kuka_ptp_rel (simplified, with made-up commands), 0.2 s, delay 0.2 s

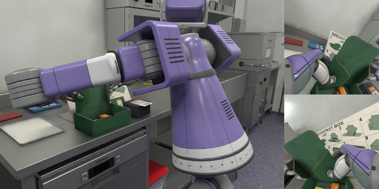R joints 60 53 -53 104 78 -29 57, 529 -81 1060, 0 87 -50, 100 -1 -2, 22, tips 13 31 122, 21 68 124, 4 68 124, -12 68 122. L joints 84 59 -86 101 103 -15 43, 531 96 1060, -3 -86 -50, -100 2 2, 23, tips 13 -30 122, 21 -68 124, 4 -68 124, -13 -68 122. Torso joints 503. Base. Camera -368 671 1344, 64 -73 -26, -75 -66 1

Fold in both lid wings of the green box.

R: PTP_REL {A1 -0.58, A2 3.97, A3 2.04, A4 -0.21, A5 7.13, A6 -1.20, A7 -6.70}
R: GRIP(38.6)
R: SET_thumb({thumb_x -0.7, thumb_y 2.3, thumb_z -0.6})
R: SET_index({index_x 0.0, index_y -1.1, index_z -0.1})
R: SET_middle({middle_x 0.0, middle_y -0.6, middle_z -0.2})
R: SET_ring({ring_x -0.2, ring_y 0.8, ring_z 0.1})
L: PTP_REL {A1 -3.59, A2 2.77, A3 5.88, A4 -1.67, A5 7.37, A6 -4.80, A7 -9.89}
L: GRIP(39.3)
L: SET_thumb({thumb_x -1.3, thumb_y -2.6, thumb_z -0.4})
L: SET_index({index_x 0.0, index_y 1.2, index_z -0.1})
L: SET_middle({middle_x 0.0, middle_y 0.6, middle_z -0.2})
L: SET_ring({ring_x -0.3, ring_y 1.4, ring_z 1.0})
